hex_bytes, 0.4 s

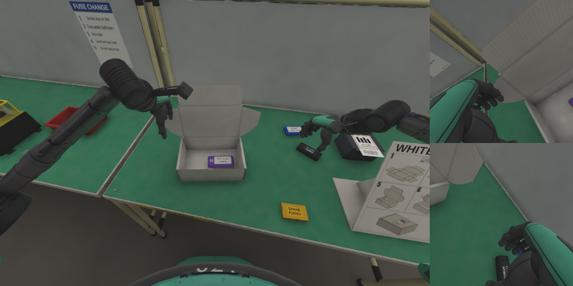R 335 426 377, -1 100 0, -26 0 97, 60, tips 15 10 124, 21 84 125, 4 84 125, -13 84 122, -28 86 109. L -150 341 374, -2 100 0, 3 0 -100, 68, tips 15 -6 124, 21 -88 125, 4 -88 125, -12 -88 122, -28 -89 109. Base. Head 0 46. Camera 577, 0 75 66, 100 0 0

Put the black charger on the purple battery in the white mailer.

6D789E8AF7FC7F6BAC5677FF7DF8008008168007FF8168008008168008028188008008008008008008004D0800800800800800800800800800800800800800800800800800800800800
